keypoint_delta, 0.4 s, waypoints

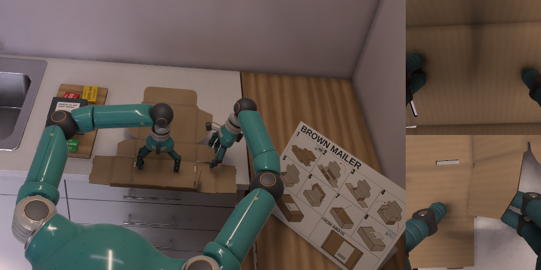R 156 1298 1250, -34 94 0, 2 1 100, 56, tips 0 -37 146, 12 38 147, -12 36 146. L -24 1317 1206, 0 100 1, 99 1 -11, 100, tips 0 59 145, 12 -58 147, -12 -58 146. Base. Camera 2246, 6 69 72, 100 -9 0

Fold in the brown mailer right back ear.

R450478472506502506506502497t500500500i500497500m500500500 L499516501486500499515502496t500495501i500501500m500513501 B500500500
